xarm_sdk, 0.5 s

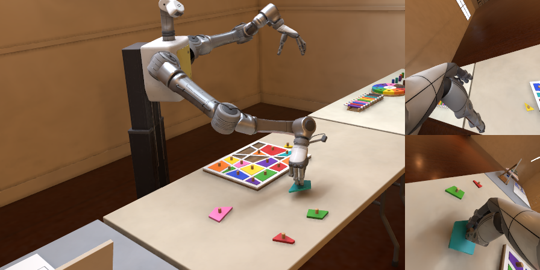R 700 -366 56, 0 0 -100, -25 -97 0, 6, tips 16 37 135, 25 60 135, 7 59 136, -11 44 67. L 625 265 476, 0 0 -100, -100 0 0, 104, tips 9 10 133, 25 -112 135, 7 -113 135, -11 -113 131. Base. Camera 740 -1994 892, -25 90 -35, 97 24 -7
right.set_servo_cartesian([700.0, -366.3, 55.6, -179.9, -0.2, -14.6])
right.set_gripper_position(47)
right.move_thumb(16.3, 37.5, 134.6)
right.move_index(25.4, 60.0, 135.3)
right.move_middle(7.2, 58.9, 135.8)
right.move_ring(-10.6, 44.5, 67.4)
left.set_servo_cartesian([625.4, 265.1, 475.9, 179.8, 0.0, -90.0])
left.set_gripper_position(850)
left.move_thumb(8.8, 9.9, 133.1)
left.move_index(24.9, -112.5, 134.8)
left.move_middle(6.5, -112.5, 135.3)
left.move_ring(-11.4, -113.2, 131.3)
base.move(0.0, 0.0, 0.0)

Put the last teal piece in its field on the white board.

right.set_servo_cartesian([648.5, -301.3, 87.7, -180.1, 0.1, 18.8])
right.set_gripper_position(0)
right.move_thumb(16.2, 41.8, 133.5)
right.move_index(25.6, 58.6, 135.2)
right.move_middle(7.0, 56.6, 134.8)
right.move_ring(-10.6, 44.1, 67.6)
left.set_servo_cartesian([624.6, 264.7, 476.6, 179.9, -0.1, -90.0])
